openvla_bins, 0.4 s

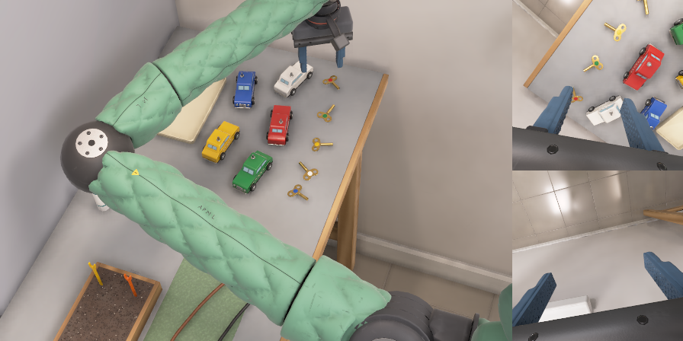R 550 -143 1410, 7 58 81, -93 -25 26, 110. L 128 -212 1590, 6 59 81, -99 14 -2, 60. Camera 2146, -7 -58 -81

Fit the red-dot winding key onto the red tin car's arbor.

128 128 128 128 128 128 255 153 121 190 125 96 85 116
